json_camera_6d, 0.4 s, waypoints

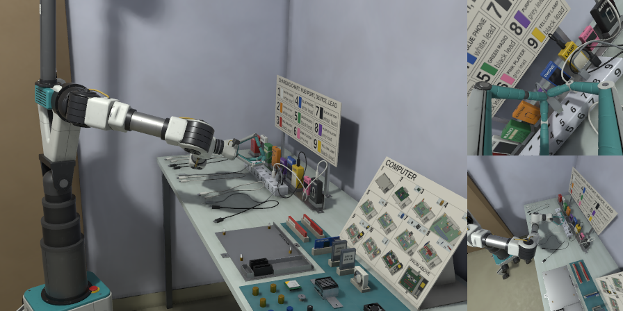R 147 7 2197, 95 19 24, -22 97 11, 3, tips 0 -2 165, 11 5 167, -9 4 167. Base. Camera 796, 1 -95 -31
{"arm": {"position": [0.147, 0.007, 2.197], "rotation": [0.212, 0.157, -0.965, -0.221, 0.969, 0.109], "gripper": 0.003, "thumb": [0.000, -0.002, 0.165], "index": [0.011, 0.005, 0.167], "middle": [-0.009, 0.004, 0.167]}, "base": [0.000, 0.000, 0.000]}

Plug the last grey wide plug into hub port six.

{"arm": {"position": [0.183, 0.030, 2.202], "rotation": [0.213, 0.161, -0.964, -0.182, 0.976, 0.123], "gripper": 0.000, "thumb": [0.000, -0.001, 0.164], "index": [0.004, 0.003, 0.165], "middle": [-0.004, 0.003, 0.164]}, "base": [0.000, 0.000, 0.000]}
